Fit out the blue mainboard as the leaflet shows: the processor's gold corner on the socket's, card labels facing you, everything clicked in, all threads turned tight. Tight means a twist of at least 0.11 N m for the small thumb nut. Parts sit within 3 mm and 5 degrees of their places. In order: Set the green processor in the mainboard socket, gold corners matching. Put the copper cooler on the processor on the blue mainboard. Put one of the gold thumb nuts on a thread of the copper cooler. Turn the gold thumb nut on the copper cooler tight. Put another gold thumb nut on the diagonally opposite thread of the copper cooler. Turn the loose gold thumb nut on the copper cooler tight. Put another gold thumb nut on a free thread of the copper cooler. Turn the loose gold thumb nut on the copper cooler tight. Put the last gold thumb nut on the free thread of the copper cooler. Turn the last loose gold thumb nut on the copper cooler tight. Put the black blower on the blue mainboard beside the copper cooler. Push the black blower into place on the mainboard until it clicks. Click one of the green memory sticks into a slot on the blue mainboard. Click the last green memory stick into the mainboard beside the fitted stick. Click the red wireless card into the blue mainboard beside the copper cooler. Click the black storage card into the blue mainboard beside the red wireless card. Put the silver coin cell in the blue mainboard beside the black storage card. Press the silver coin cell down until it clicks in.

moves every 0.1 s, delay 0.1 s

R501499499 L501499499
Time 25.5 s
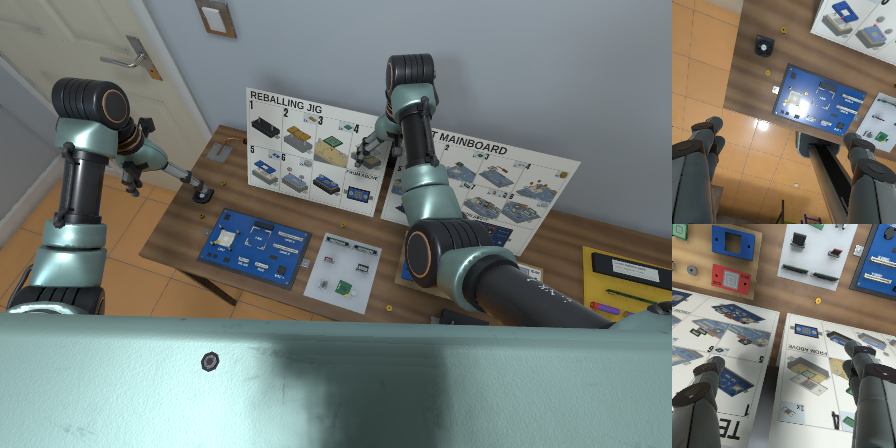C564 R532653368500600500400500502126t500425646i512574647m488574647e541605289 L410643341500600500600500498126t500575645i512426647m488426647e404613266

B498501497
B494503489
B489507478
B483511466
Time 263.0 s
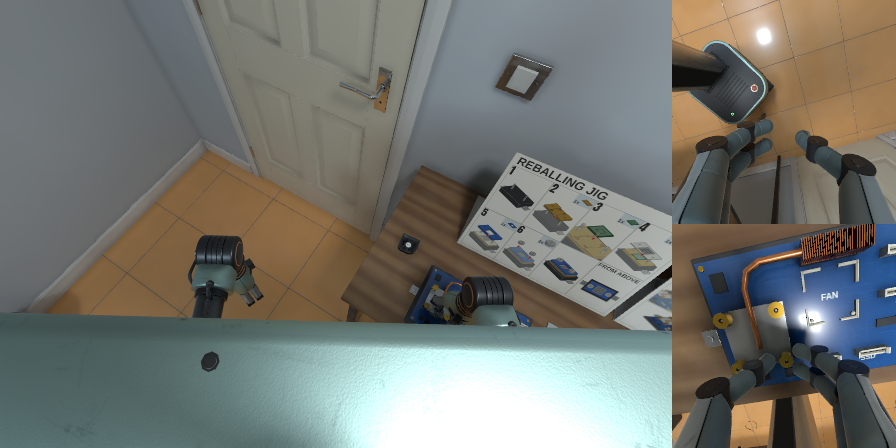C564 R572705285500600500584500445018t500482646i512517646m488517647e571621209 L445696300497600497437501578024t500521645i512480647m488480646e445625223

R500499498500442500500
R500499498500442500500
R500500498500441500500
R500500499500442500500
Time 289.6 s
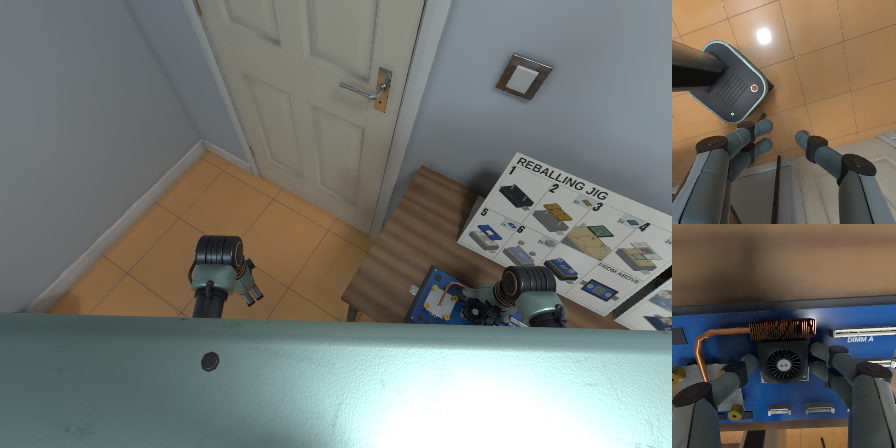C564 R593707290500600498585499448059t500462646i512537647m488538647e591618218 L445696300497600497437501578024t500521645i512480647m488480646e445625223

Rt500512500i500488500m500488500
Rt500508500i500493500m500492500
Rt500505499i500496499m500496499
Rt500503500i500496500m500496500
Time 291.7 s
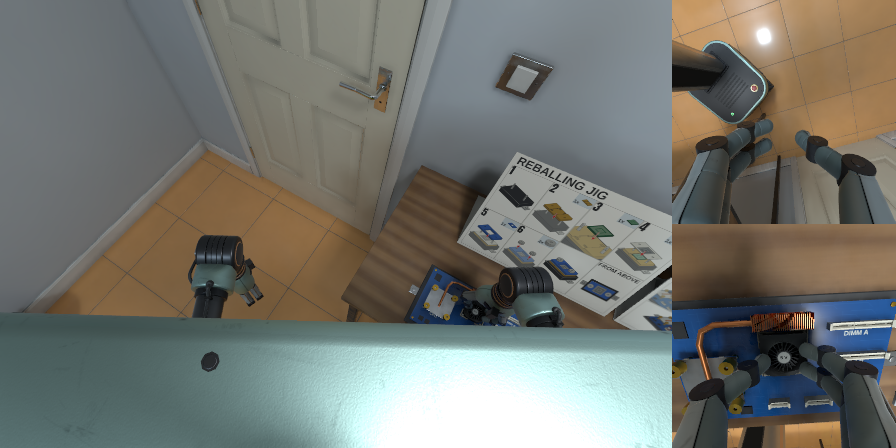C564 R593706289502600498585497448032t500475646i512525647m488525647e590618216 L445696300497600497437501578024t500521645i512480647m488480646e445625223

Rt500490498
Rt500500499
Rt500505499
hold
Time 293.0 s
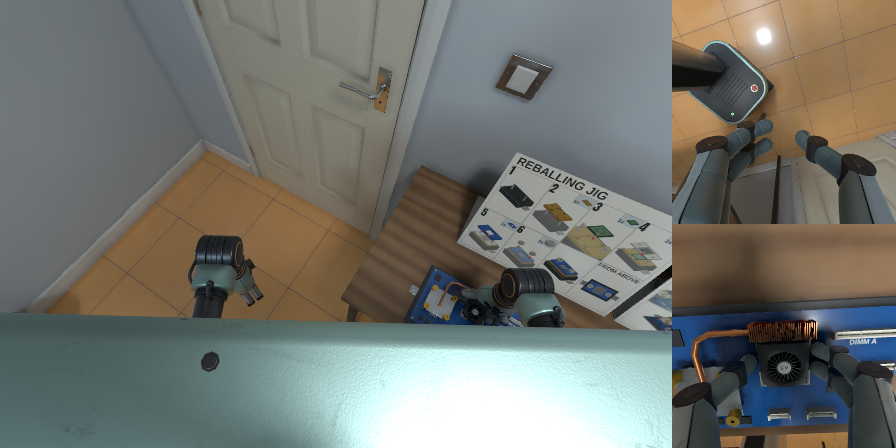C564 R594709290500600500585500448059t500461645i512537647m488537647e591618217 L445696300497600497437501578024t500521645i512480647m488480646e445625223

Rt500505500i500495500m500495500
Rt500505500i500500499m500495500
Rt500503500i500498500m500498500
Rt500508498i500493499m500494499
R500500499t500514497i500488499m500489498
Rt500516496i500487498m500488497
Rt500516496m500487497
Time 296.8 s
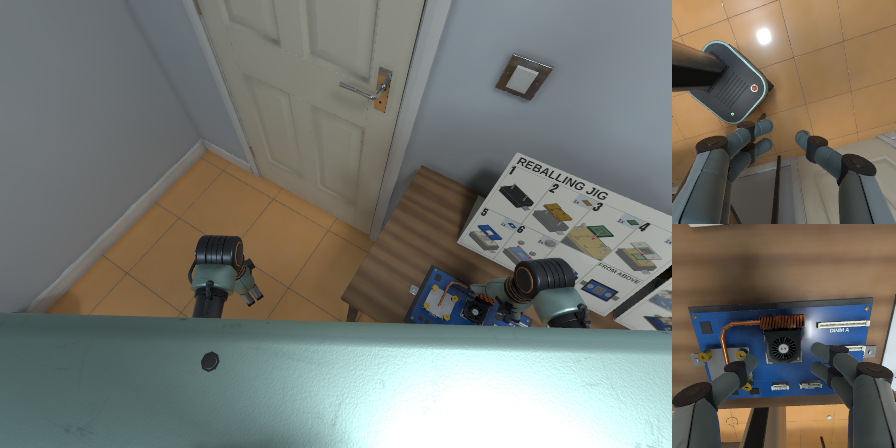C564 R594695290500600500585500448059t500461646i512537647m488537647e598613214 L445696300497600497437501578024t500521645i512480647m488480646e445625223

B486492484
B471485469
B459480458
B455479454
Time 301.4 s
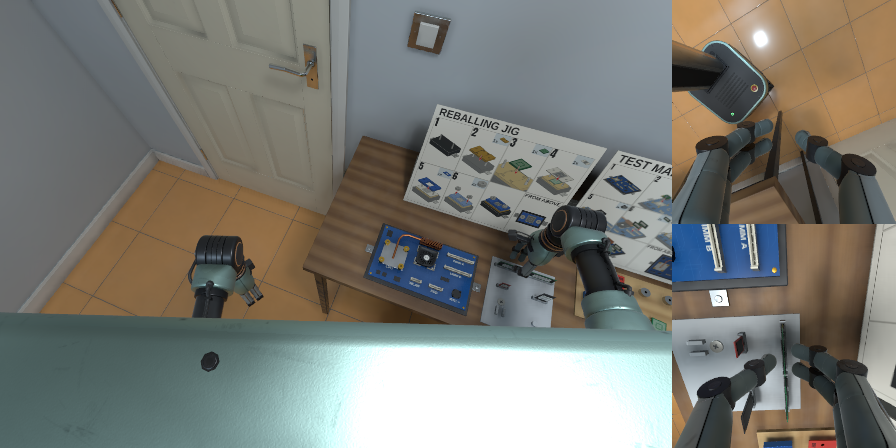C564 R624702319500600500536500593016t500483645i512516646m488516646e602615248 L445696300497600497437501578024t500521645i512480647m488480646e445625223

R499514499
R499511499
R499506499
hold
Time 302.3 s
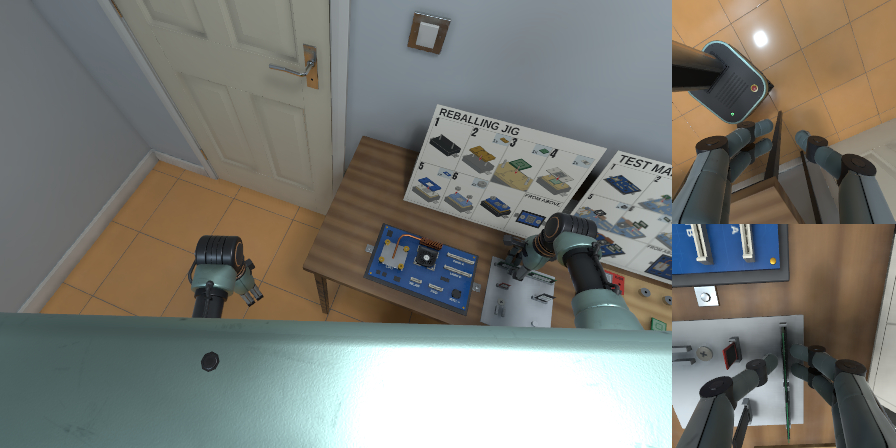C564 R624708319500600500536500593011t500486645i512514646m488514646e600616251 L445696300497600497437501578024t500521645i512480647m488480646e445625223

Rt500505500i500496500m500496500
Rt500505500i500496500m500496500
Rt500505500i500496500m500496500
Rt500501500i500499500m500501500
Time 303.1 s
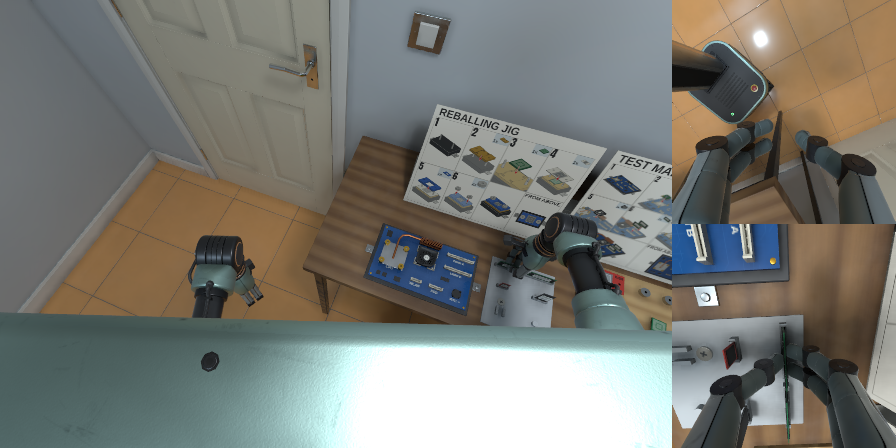C564 R624708319500600500536500593000t500493645i512509647m488509646e600616251 L445696300497600497437501578024t500521645i512480647m488480646e445625223

R499494499i500487494m500488495
R499492499
R499490498
R498485496
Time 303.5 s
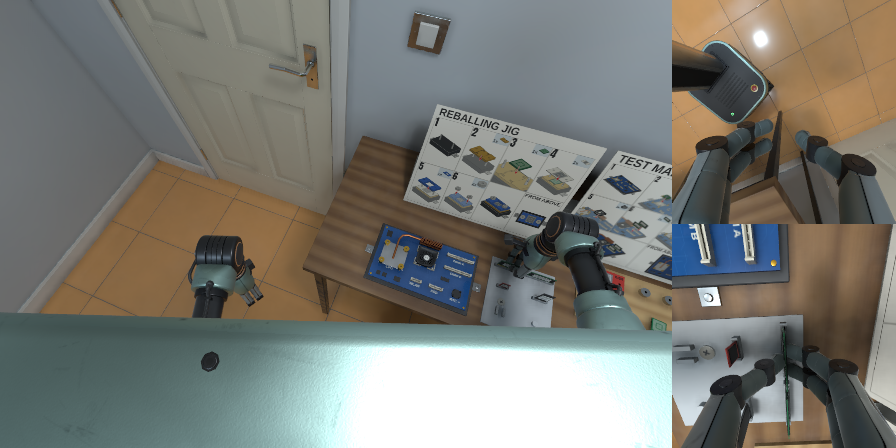C564 R624706319500600500536500593000t500493645i512509646m488509646e600615250 L445696300497600497437501578024t500521645i512480647m488480646e445625223

R497481493
R496482491
R497485492
R498491495
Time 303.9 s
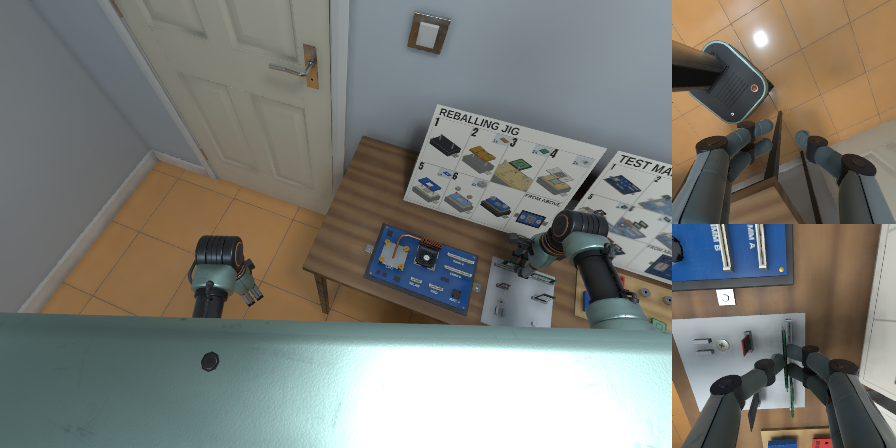C564 R623700317500600501536499593000t500493645i512509646m488509646e604614244 L445696300497600497437501578024t500521645i512480647m488480646e445625223

hold
hold
hold
hold
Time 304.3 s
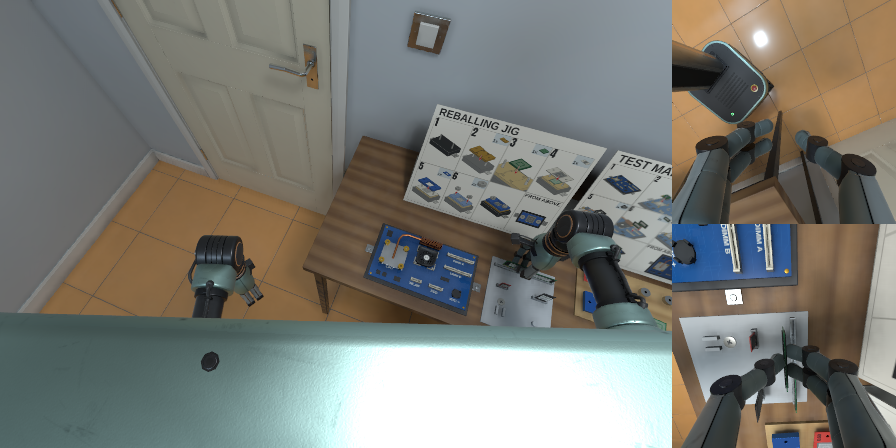C564 R623698316500600500536500593000t500493645i512509646m488509646e605613242 L445696300497600497437501578024t500521645i512480647m488480646e445625223

R499499499
hold
hold
R495495500
R489492502
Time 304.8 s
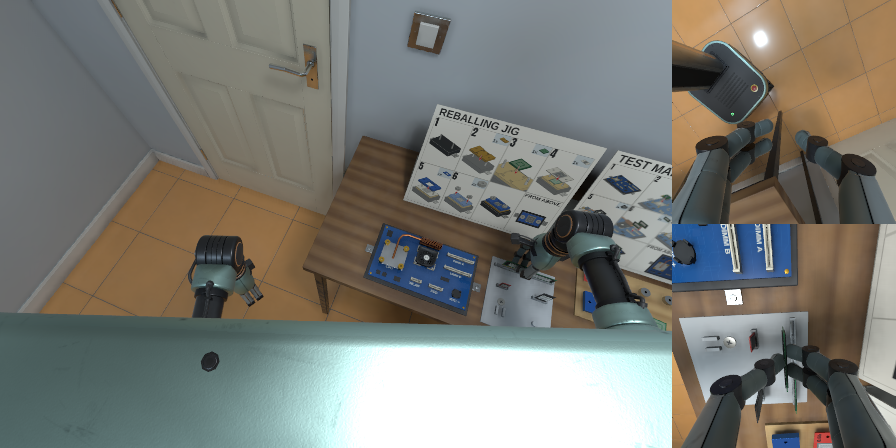C564 R622698316500600500536500593000t500493645i512509646m488509646e605613242 L445696300497600497437501578024t500521645i512480647m488480646e445625223

R479489505501501500500
R469488508502501500500
R459491510503500499500
R453495512
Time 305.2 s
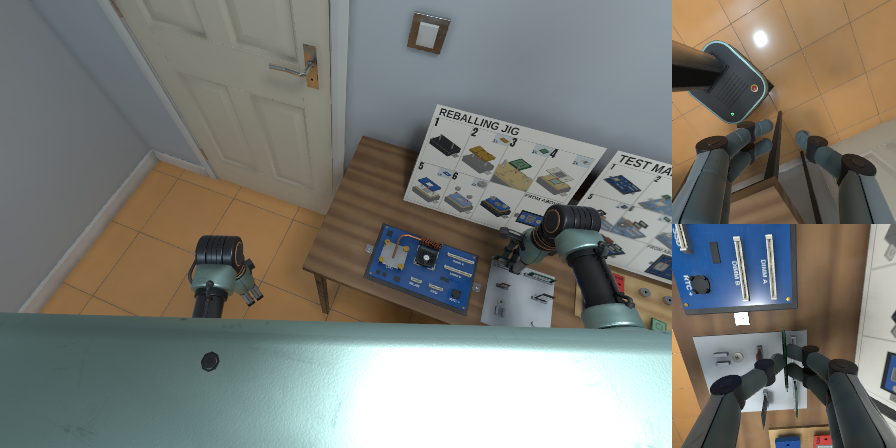C564 R612694319500600502537498593000t500493645i512509646m488509646e602615241 L445696300497600497437501578024t500521645i512480647m488480646e444625223

R455501512502500499500
R460507511502500499500
R470512507502500500500
R478513505502500500500
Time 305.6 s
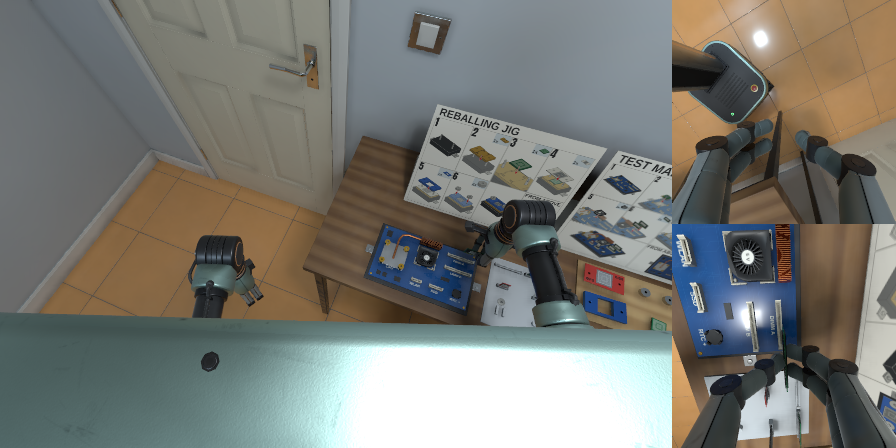C564 R594696324502600505537494593000t500493645i512509646m488509646e589622242 L445696300497600497437501578024t500521645i512480647m488480646e445625223

R487510502
R493506501
R497503500
hold
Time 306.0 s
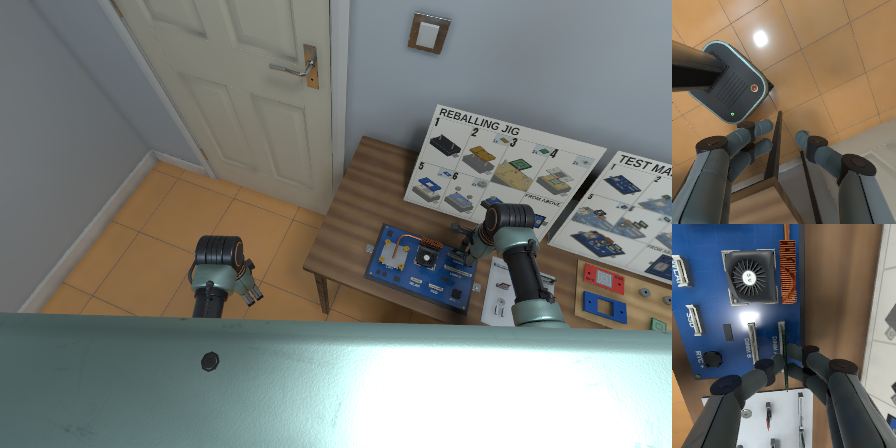C564 R589700325502600507537493593000t500493645i512509646m488509646e582624244 L445696300497600497437501578024t500521645i512480647m488480646e445625223

hold
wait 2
R500502499501500499500
R500505498
R500506498
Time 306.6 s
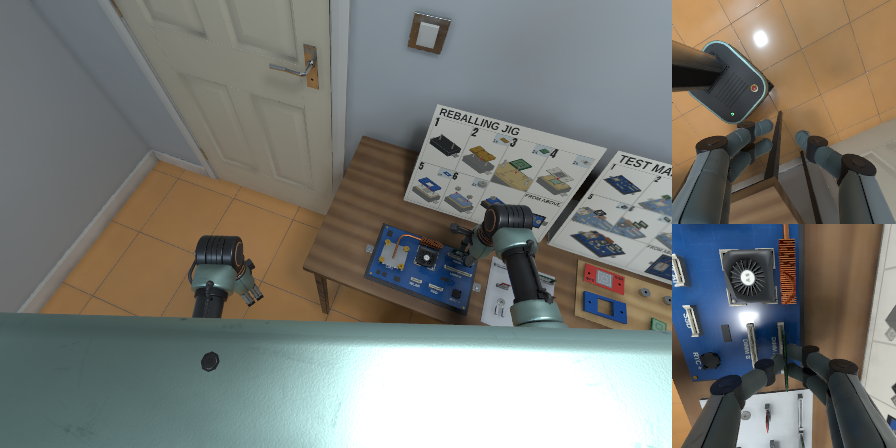C564 R589701325502600507537492593000t500493645i512509646m488509646e582624244 L445696300497600497437501578024t500521645i512480647m488480646e445625223

R500505499
R500503499
R500502499
R499502499
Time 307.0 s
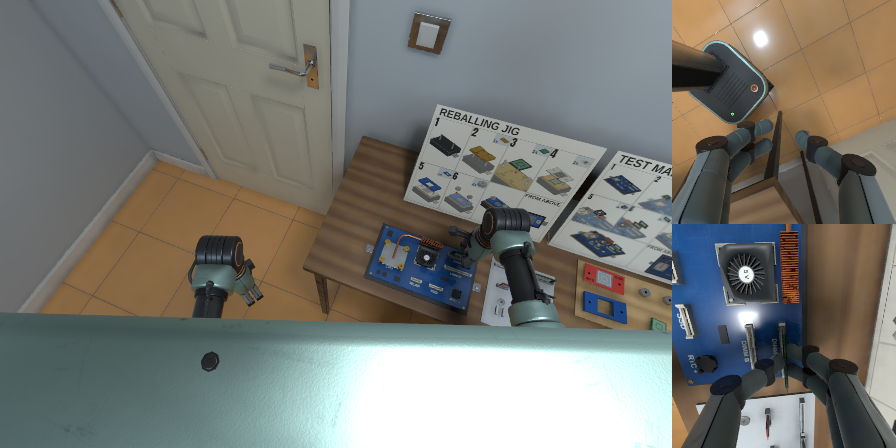C564 R589703325502600507537492593000t500493645i512509646m488509646e581624244 L445696300497600497437501578024t500521645i512480647m488480646e445625223

R498503500
R499504499
R499504498
R498504497
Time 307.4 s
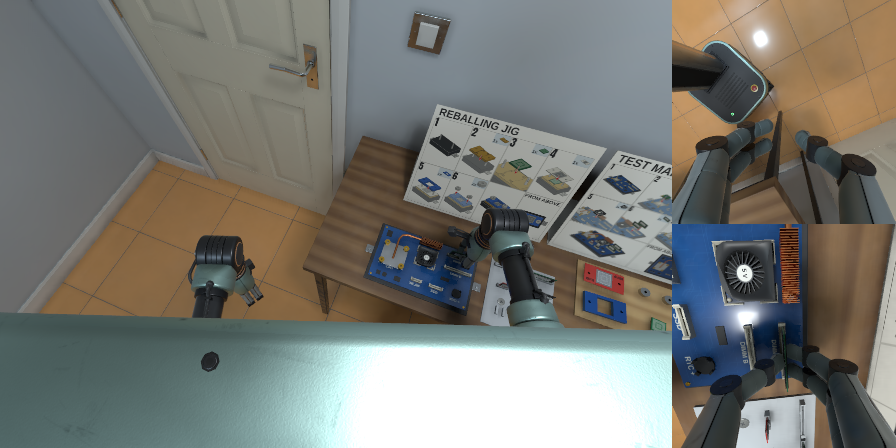C564 R589704325503600508536492593000t500494645i512509646m488509646e581624245 L445696300497600497437501578024t500521645i512480647m488480646e445625223

R498505496
R499505498
R500506500
R500507499
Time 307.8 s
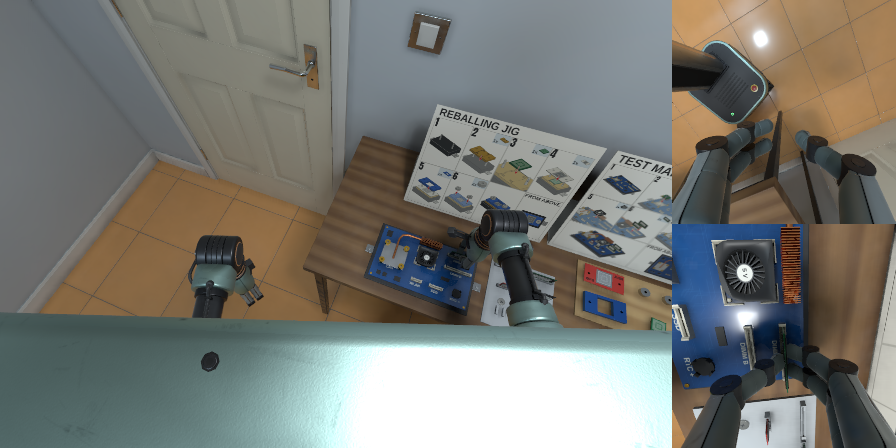C564 R590705325503600508536492593000t500494645i512509646m488509646e581624245 L445697300497600497437501578024t500521645i512480647m488480646e445625224

R499508497
R498509495
R498511495
R498512495
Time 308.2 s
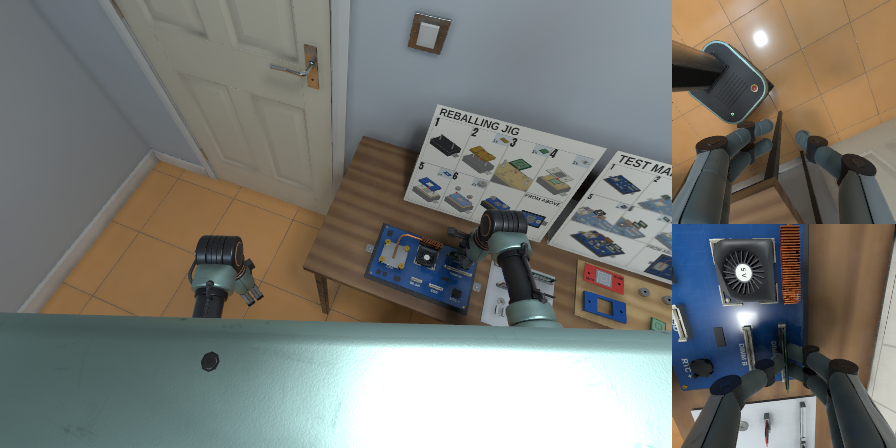C564 R590706326503600508536491593000t500494644i512509646m488509646e581624245 L445697300497600497437501578024t500521645i512480647m488480646e445625224

R498509496
hold
hold
R499505497
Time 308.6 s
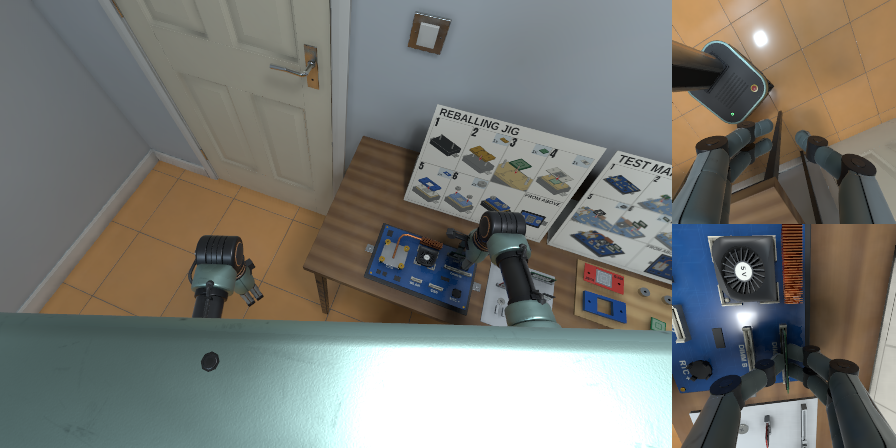C564 R590706326503600509536491593000t500494644i512509646m488509646e580624246 L445697300498600497437501578024t500521645i512480647m488480646e445625224

R500501498
R500498499
R500496500
R500496500
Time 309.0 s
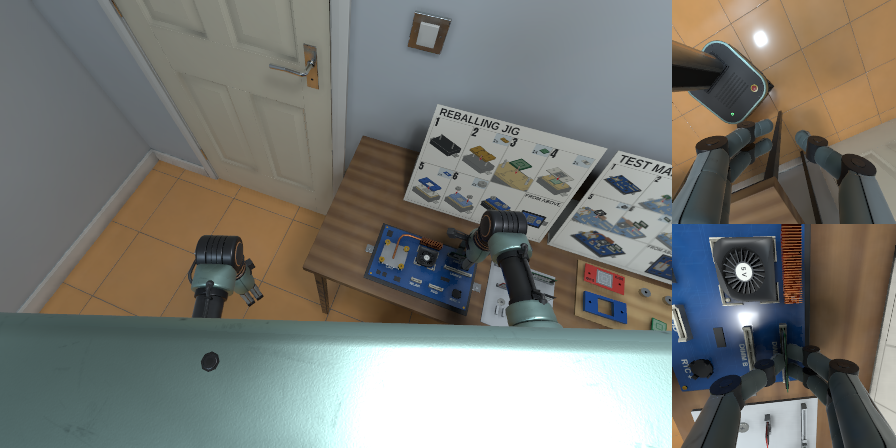C564 R589705325503600507536492593000t500494645i512509646m488509646e580624244 L445696300497600497437501578024t500521645i512480647m488480646e445625223

hold
Rt500515492i500488495
hold
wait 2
R500498499t500511494i500491496m500491496
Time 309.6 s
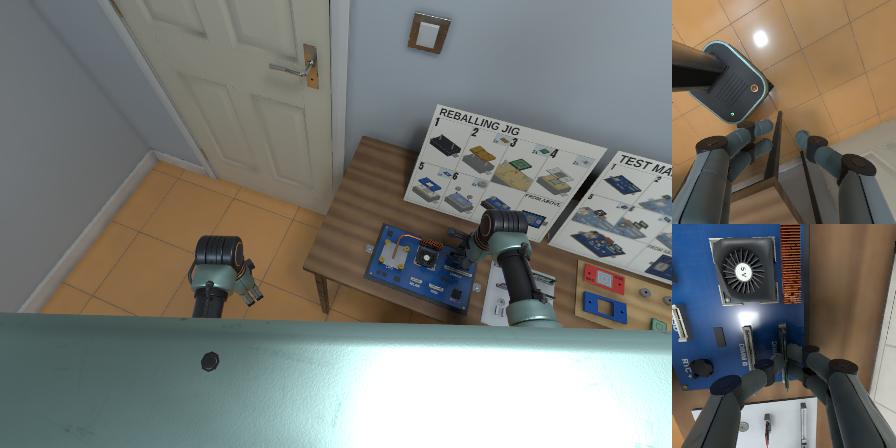C564 R589705325502600507537492593000t500494645i512509646m488509646e580624245 L445696299497600497437501578024t500521645i512480647m488480646e445625223

Rt500504498i500497499m500497499
Rt500499500i500501500m500501500
Rt500498500i500502500m500502500
Rt500497500i500503500m500503500
Rt500497500i500504500m500504500
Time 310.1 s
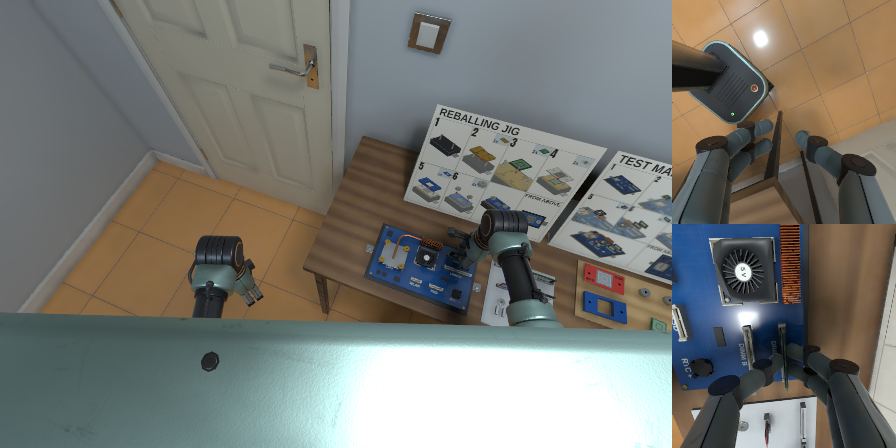C564 R590705325503600508536492593002t500491645i512510647m488510647e581624245 L445696300497600497437501578024t500521645i512480647m488480646e445625223

Rt500493500i500505500m500505500
hold
R499500499
hold
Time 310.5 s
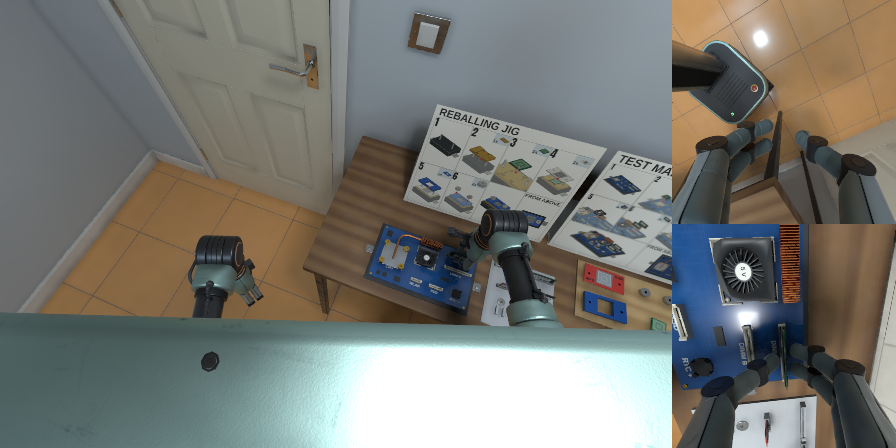C564 R590705325503600507537492593013t500485645i512515647m488515646e581624245 L445696300497600497437501578024t500521645i512480647m488480646e445625223

hold
R500498499
R500496499
R500488499
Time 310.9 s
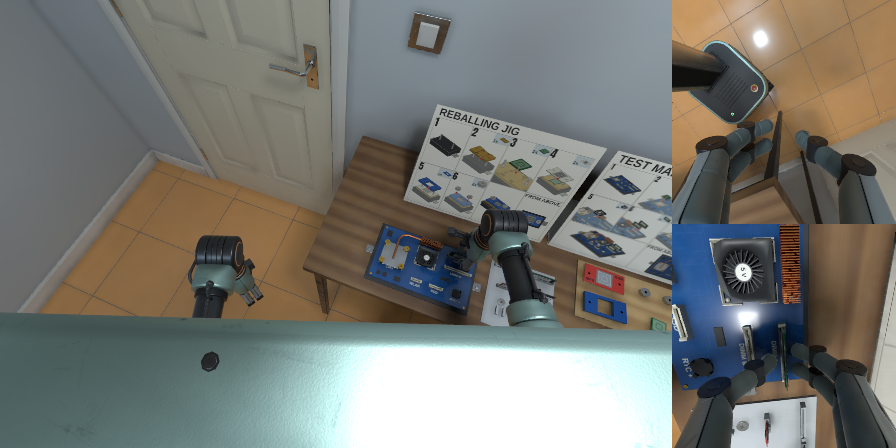C564 R590705325503600507537492593015t500483645i512516647m488516647e580624245 L445696300497600497437501578024t500521645i512480647m488480646e445625223

R499480499
R499477499
R500480499
R500488499
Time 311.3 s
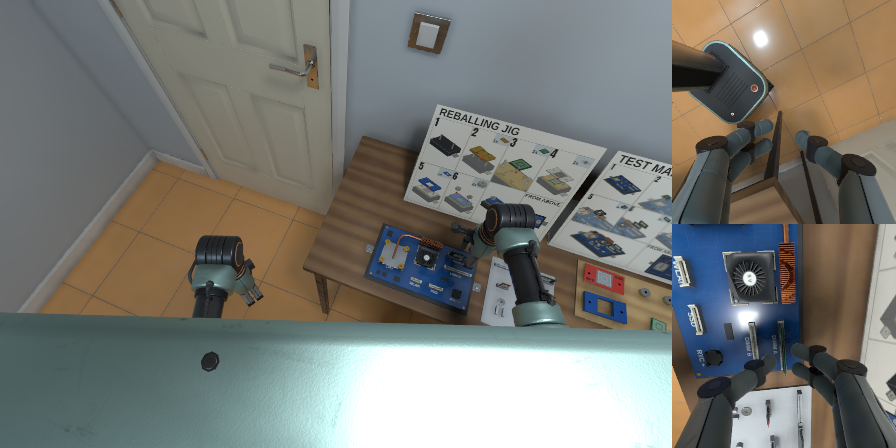C564 R589697325503600508536492593015t500483645i512516647m488516647e582624243 L445696300497600497437501578024t500521645i512480647m488480646e445625223

R500495499
hold
hold
R499499499
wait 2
R505499498
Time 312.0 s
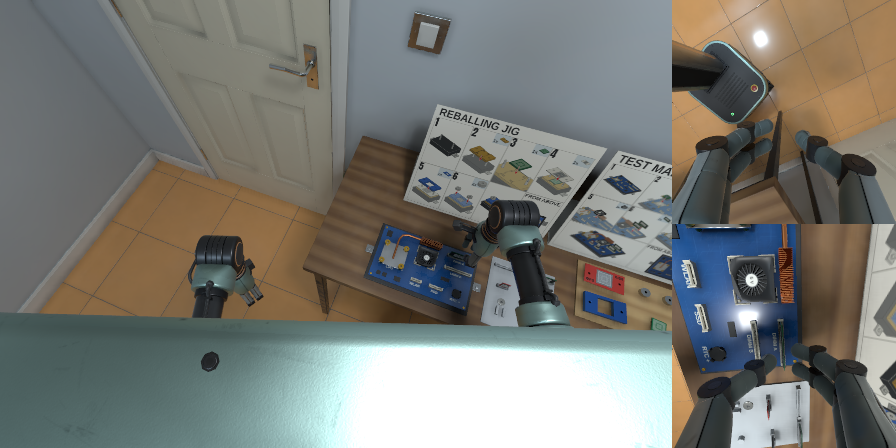C564 R589695325503600507537492593015t500483645i512516647m488516647e583624242 L445696300497600497437501578024t500521645i512480647m488480646e445625223

R513499496499500500500
R526499492
R538499490499500501500
R548499487498499501500
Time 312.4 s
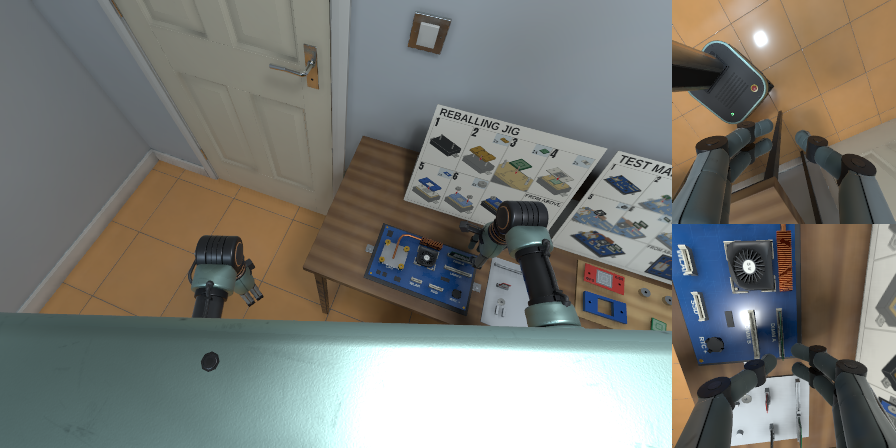C564 R595695324503600506537493593015t500483645i512516647m488516647e588622242 L445697300497600497437501578024t500521645i512480647m488480646e445625223

R554499486498499501500
R557499485498500501500
R555499486498500500500
R551501487498500500500
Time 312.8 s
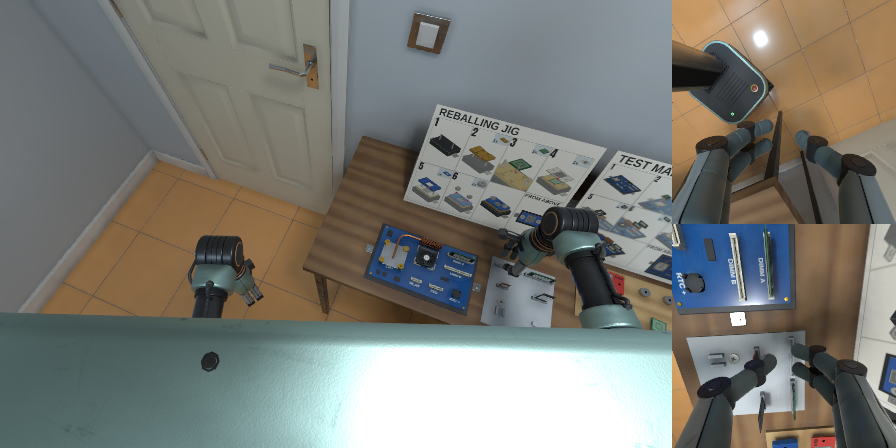C564 R618695318501600503536497593015t500483645i512516647m488516647e603614241 L445696300497600497437501578024t500521645i512480647m488480646e445625223

R548503487
R537507490499500500500
R529509491499500500500
R517508494499500500500
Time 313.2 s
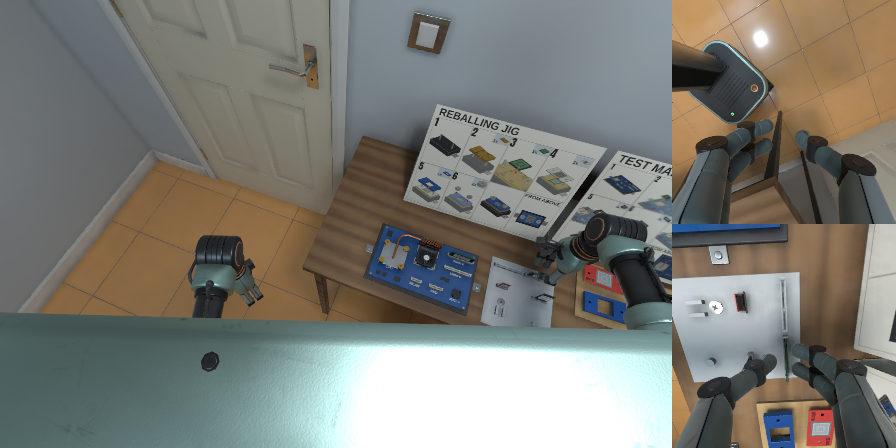C564 R638698313500600501536499593015t500483645i512516647m488516647e611608244 L445696300497600497437501578024t500521645i512480647m488480646e444625223

R508505497
R502502498
hold
R499499499
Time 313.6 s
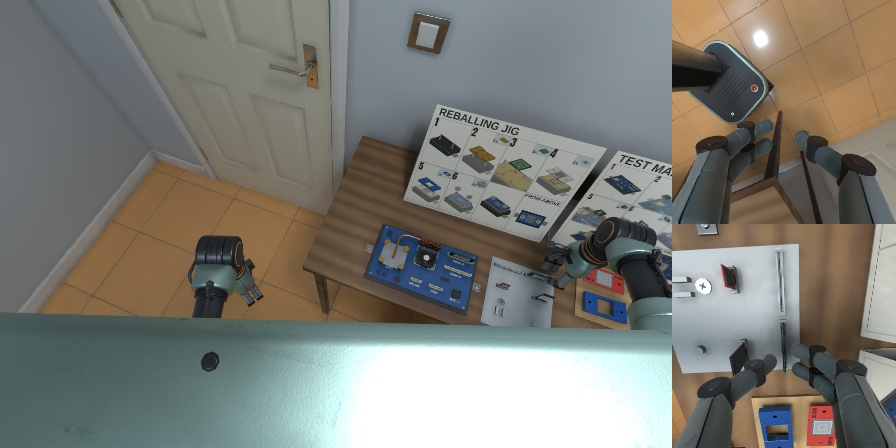C564 R643700312500600500536500593015t500483645i512516647m488516647e611608247 L445696300497600497437501578024t500521645i512480647m488480646e444625223

hold
hold
hold
R499504499
R499509500
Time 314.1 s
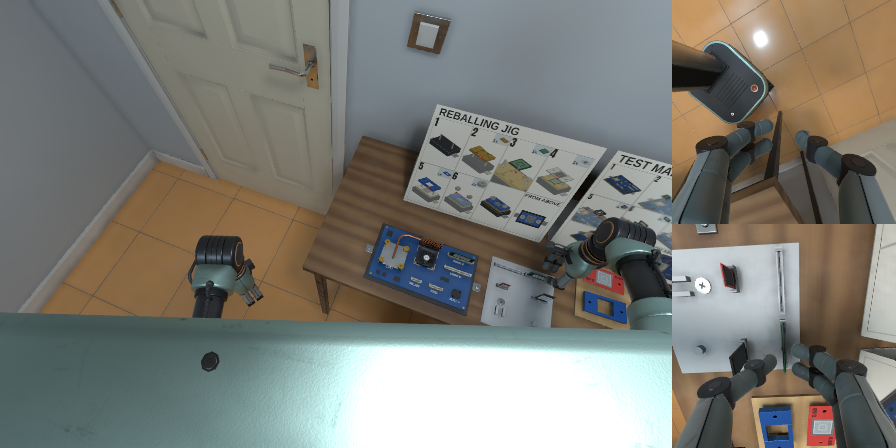C564 R643701312500600500536500593015t500483645i512516647m488516647e611608247 L445696300497600497437501578024t500521645i512480647m488480646e444625223

R498513500
R499514499500501500500
R499511499
R499506499500500500500
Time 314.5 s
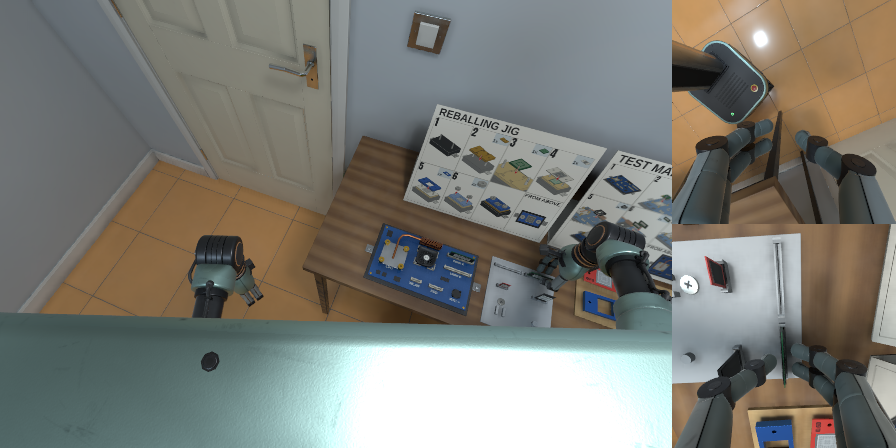C564 R643707312500600500537500593015t500483645i512516647m488516647e608610251 L445696300497600497437501578024t500521645i512480647m488480646e445625223

R499501499
hold
Rt500504500i500496500m500496500
Ri500495500m500495500
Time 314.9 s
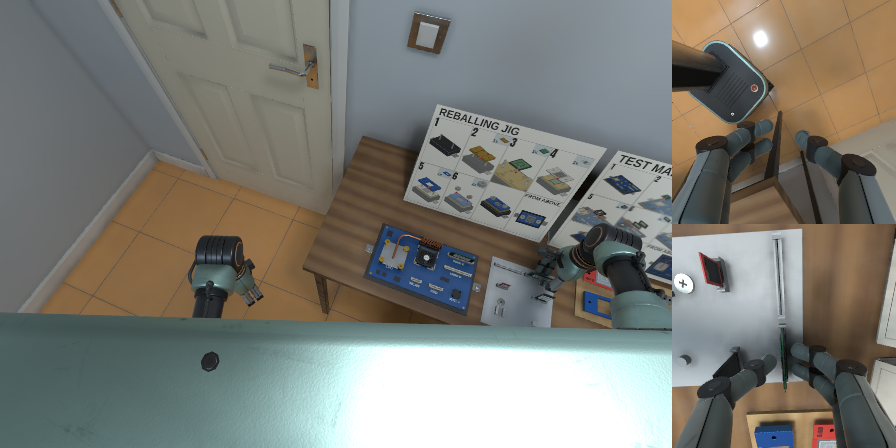C564 R643708312500600500536500593015t500484645i512516647m488516647e608610253 L445696300497600497437501578024t500521645i512480647m488480646e445625223

Rt500504500i500495500m500495500
Rt500504500i500495500m500495500
Rt500504500i500495500m500495500
Rt500504500i500495500m500495500
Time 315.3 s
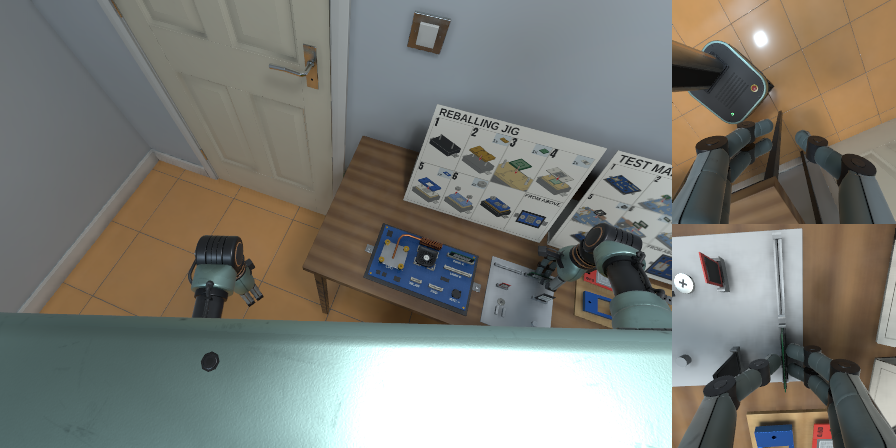C564 R643708312500600500536500593004t500489645i512510647m488510647e608610253 L445696300497600497437501578024t500521645i512480647m488480646e445625223

Rt500504500i500495500m500495500
Rt500505498i500496498m500496498
Rt500511495i500492496m500492496
Rt500516492i500489494m500489494
